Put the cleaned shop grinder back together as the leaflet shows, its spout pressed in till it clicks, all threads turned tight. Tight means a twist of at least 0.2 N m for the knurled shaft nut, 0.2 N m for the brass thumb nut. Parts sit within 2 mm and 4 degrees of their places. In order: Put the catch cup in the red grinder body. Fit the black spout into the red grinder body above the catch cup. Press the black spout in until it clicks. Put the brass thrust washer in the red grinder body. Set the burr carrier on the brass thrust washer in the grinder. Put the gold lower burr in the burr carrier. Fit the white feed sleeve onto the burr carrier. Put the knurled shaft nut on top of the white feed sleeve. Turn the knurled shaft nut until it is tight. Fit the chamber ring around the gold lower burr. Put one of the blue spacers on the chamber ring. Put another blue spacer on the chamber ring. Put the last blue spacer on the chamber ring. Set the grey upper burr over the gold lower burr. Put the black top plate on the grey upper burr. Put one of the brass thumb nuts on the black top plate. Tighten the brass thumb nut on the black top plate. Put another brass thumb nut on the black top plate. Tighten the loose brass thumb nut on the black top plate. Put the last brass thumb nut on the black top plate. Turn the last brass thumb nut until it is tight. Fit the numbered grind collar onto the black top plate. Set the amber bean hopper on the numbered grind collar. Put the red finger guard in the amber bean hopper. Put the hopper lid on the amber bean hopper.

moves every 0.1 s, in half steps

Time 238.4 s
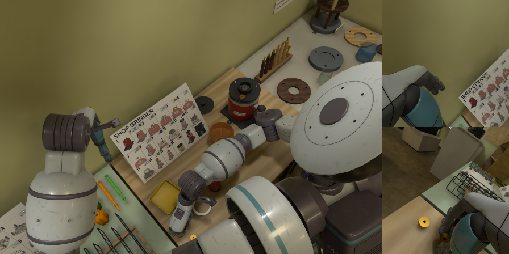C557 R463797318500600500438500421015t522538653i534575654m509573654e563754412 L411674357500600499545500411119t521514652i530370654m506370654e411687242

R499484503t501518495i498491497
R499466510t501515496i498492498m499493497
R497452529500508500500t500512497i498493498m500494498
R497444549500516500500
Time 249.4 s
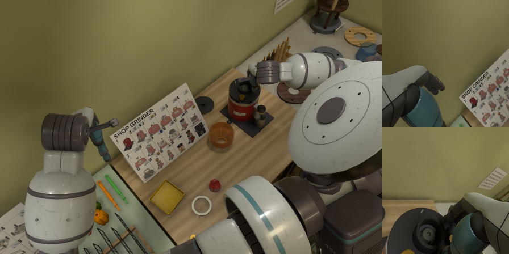C557 R551748465501600505503495600033t521534653i534586656m510589656e663714440 L410675358500600499545499411119t521514652i530370654m506370654e411687242

R591502501t505501500i500495499
R581502536t500499500m499490497e581470465
R514502547t498499500i498492498m500497499e512486498
R439500535i499498499e438512529
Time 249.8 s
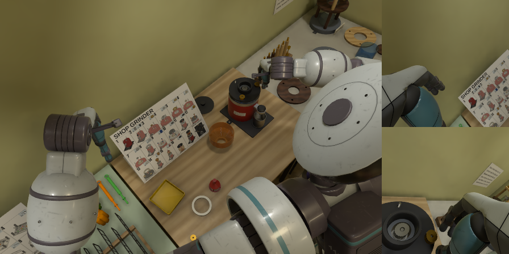C557 R560749471500600504503496600027t522534653i534581654m509582654e675710435 L412674357499600500545500411119t521514652i530370654m506370654e411687242

R406502494e407528539
R420500457i500501500e419526527
R487500446t513506501e486512503
R561500461t509502501e562490476
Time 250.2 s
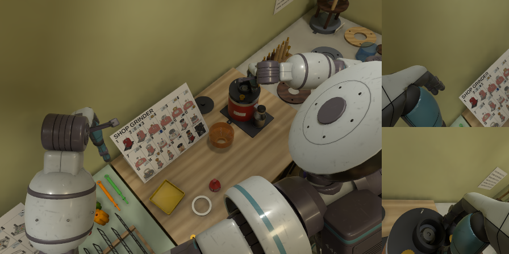C557 R551748465501600505503495600034t521534653i534586655m510590656e663714440 L410675358500600499545499411119t521514652i530370654m506370654e411687242

R591502501t505502500i500497499e594474463
R581502536t500506498i500498499m499488497
R514502547t498510497i498490498m500493498
R440502537t499511497i499494499m500494498
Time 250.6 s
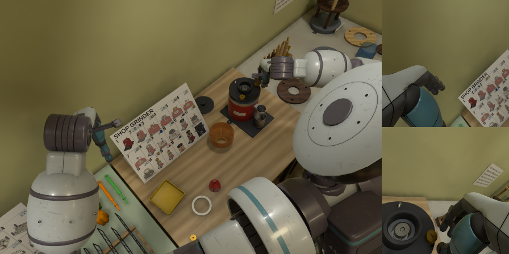C557 R560748471500600504503496600018t522541651i533581654m509579653e675710435 L413673357499600500545500411119t521514652i530370654m506370654e411687242

R407502496e409526538
R417500456t507492502i500502501m500504501e419522530
R481498447t518495503m500506502
R555500463t509494502
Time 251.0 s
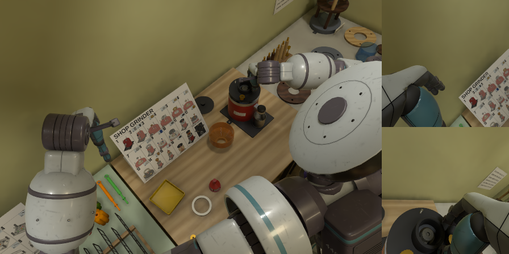C557 R551748465501600505503495600033t521534653i533585655m510590656e663714440 L410675358500600499545499411119t521514652i530370654m506370654e411687242

R589502500
R581502536t500500501m499491498
R516502546t497502500i499493499e512488498
R441502534e441510530
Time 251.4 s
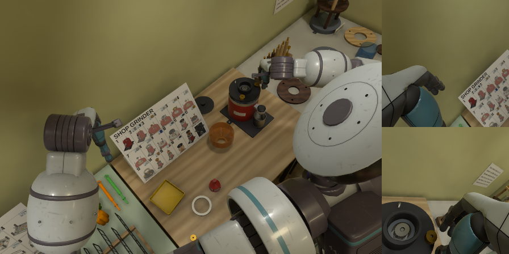C557 R562748471500600505503495600029t523533654i533582655m509582654e675710435 L413674357499600500545500411119t521514652i530370654m506370654e411687242

R406502494i500499500e407526539
R418500458i500501500e419526527
R483498443t515503501e484510504
R552500458t510503500
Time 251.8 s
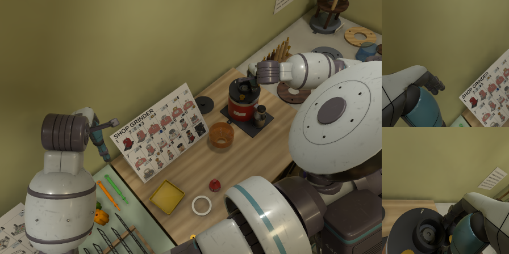C557 R551748465501600505503495600034t520534653i534587655m510590656e663714440 L410675358500600499545499411119t521514652i530370654m506370654e411687242

R549502494t506501500i500495499
R515502524t501500500m498488497
R497502524i499495499m499491498
Rm500497500
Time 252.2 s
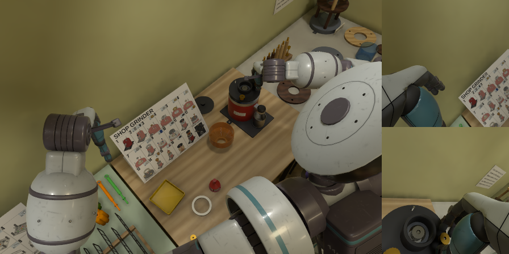C557 R554749468500600504503496600026t522534653i534582654m509580654e668713438 L411674357499600500545500411119t521514652i530370654m506370654e411687242

Rt499499500i500499500m500501500
Rt499499500i500501500
Rm500502500
hold
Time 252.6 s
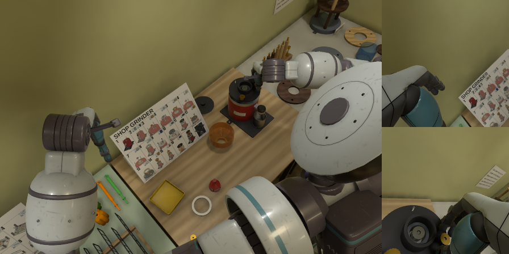C557 R554748468500600505503495600028t521533653i534582654m509582654e668713438 L411674357499600500545500411119t521514652i530370654m506370654e411687242

R505500502
R540500508
R567500514
R519500524e518488495
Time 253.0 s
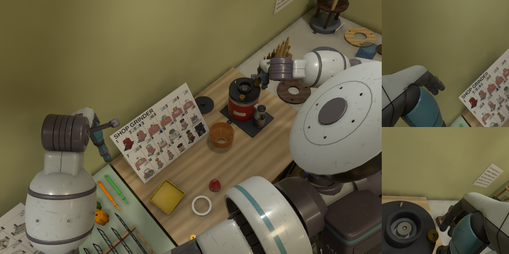C557 R563748470501600505503495600028t521534653i534582654m509582654e676711435 L411674357500600500545500411119t521514652i530370654m506370654e411687242

R447502524e440510528
R408502493e407526539
R417500456e420524529
R485500447t510507500
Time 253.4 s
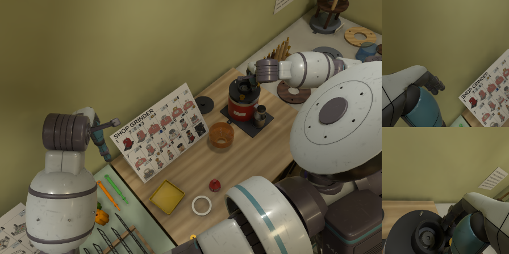C557 R548749467501600504503496600031t516532653i534586655m509583654e662714441 L411675358500600499545499411119t521514652i530370654m506370654e411687242

R562500462t508503500
R594502502t505502500i499494499
R583500537t499500500m499488497
R515502549i497491499m500496499e512488498
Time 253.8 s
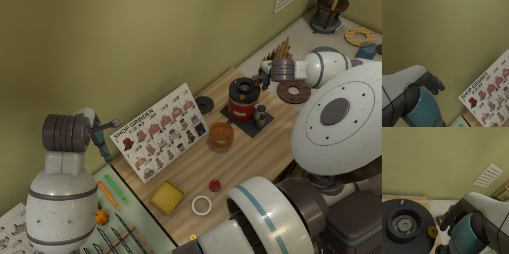C557 R564748469500600505503495600028t523534653i533583654m509582654e676711434 L412674357499600500545500411119t521514652i530370654m506370654e411687242

R438502536i500498500m500499500e439512530
R404502495e407528539
R420500457e419526527
R488500448t513506500i500501500e486510503
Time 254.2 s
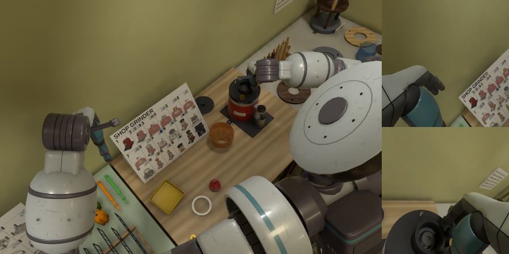C557 R548749467501600504503496600030t516533653i534585655m509582654e662714441 L411675358500600499545500411119t521514652i530370654m506370654e411687242

R553500460
R549502494t504501500i500495499
R517502523497498499500t499500500i500497499m498487497
R499502523499486498500m499489497
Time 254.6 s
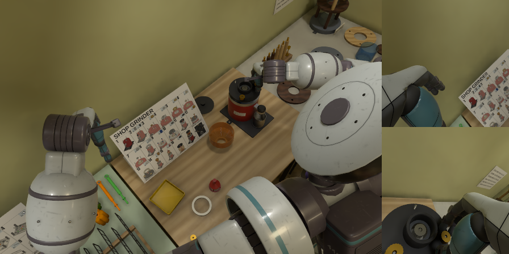C557 R554749467500600504501496600029t523534653i534583655m509584655e668713438 L412674357499600500545500411119t521514652i530370654m506370654e411687242

R499502510499476498500i499499500m500498499
R503502501500480500500t499503500i500501500m500502500
Rm500503500
R503502501t499503500i500501500m500502500
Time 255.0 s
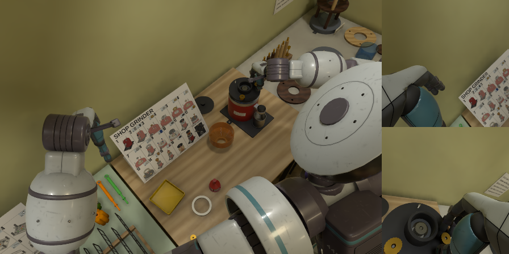C557 R554749467500600504489496599026t522536653i534583654m509583654e672712436 L411674357500600500545500411119t521514652i530370654m506370654e411687242

R501502502500500500500t499504500
R501502502500498500500i500501500
Rt500504500
Rt500504500
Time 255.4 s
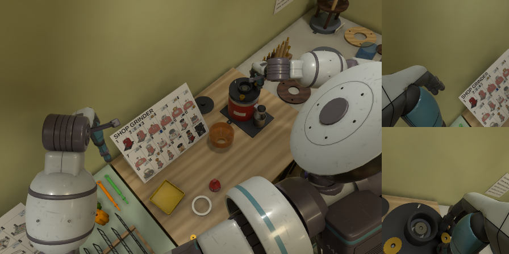C557 R554749468500600504488496599024t522539653i534584654m509584654e673711436 L411674357500600500545500411119t521514652i530370654m506370654e411687242

R500502500500502500500t500504500i500501500
Rt500499500m500501500
R499502503502504499500t501507497i499497499m500497499
R499502503502506499500t502519493i499490498m499491497
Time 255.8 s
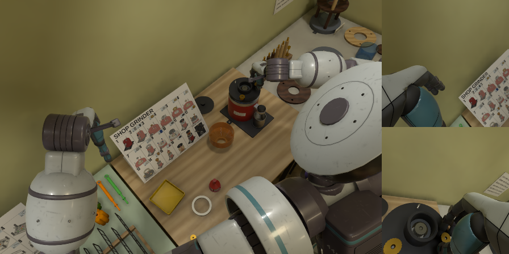C557 R554749468500600504490496599021t521541653i533583654m509582653e672712437 L411674357499600499545500411119t521514652i530370654m506370654e411687242

R500502500500508500500t504532487i498485496m499485495
R499500503501516502500t504533486i498486496m499487495
R500500504501524502500m500487495e473508510
R500500504500528500500
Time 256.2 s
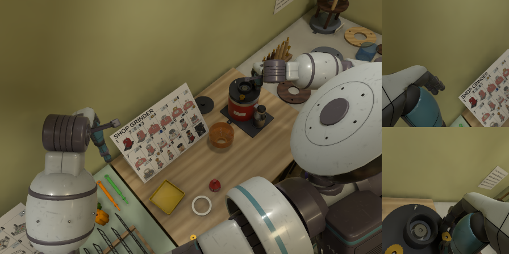C557 R554749467500600504501496600014t520545652i533578653m508579653e668713438 L411674357499600500545500411119t521514652i530370654m506370654e411687242

R500500504500530500500t506531487
R500500504500530500500
R500500504500528500500m499486495e468506513
R502500504501528502500e474490514
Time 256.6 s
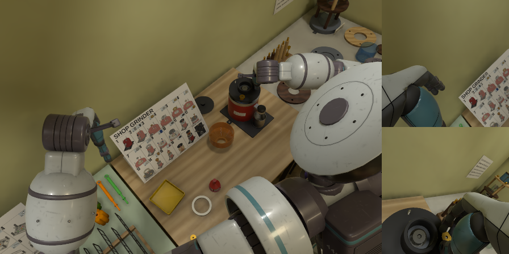C557 R554749467500600504521496598014t519544652i533578653m509580653e662716440 L411674357499600499545500411119t521514652i530370654m506370654e411687242

R502500504501530502500e474478519
R502500504500530500500e473450526
R502500504500530500500e476424531
R502500504500530500500t508531486e475416529
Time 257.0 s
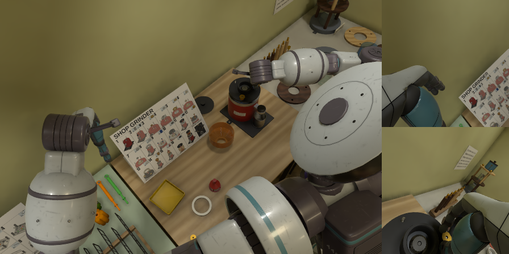C557 R553749467500600505544496590014t519545652i533578653m508580653e656706445 L411674357499600499545500411119t521514652i530370654m506370654e411687242

R504500503500528500500e477426524
R505500504500518500500
hold
hold
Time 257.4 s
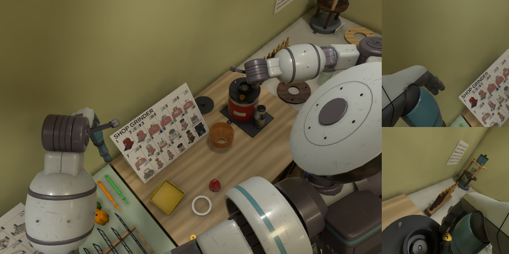C557 R553749467500600505552496585014t519544652i533578653m509580653e653697449 L411674357500600499545500411119t521514652i530370654m506370654e411687242

Rt509532487m499486494
Rt507525491i499491498m500489496e503492501
Rt502509498i500497500m500496499
Rt500500499i500501500m500501500e501482502
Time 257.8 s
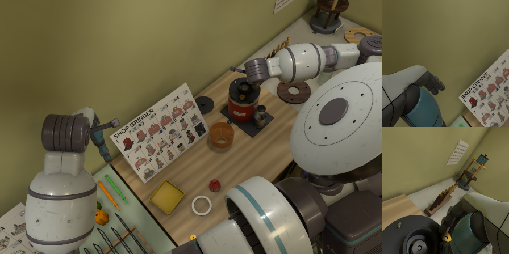C557 R553749468500600505552496585015t519543652i534577653m509580653e653696449 L411674357500600500545500411119t521514652i530370654m506370654e411687242

R505502502499500498500t500500499e502476504
Ri499502500m500501500e502478504
Rt500501500m500502500e502480504
R503500501500498500500t499500500i500502500m500502500
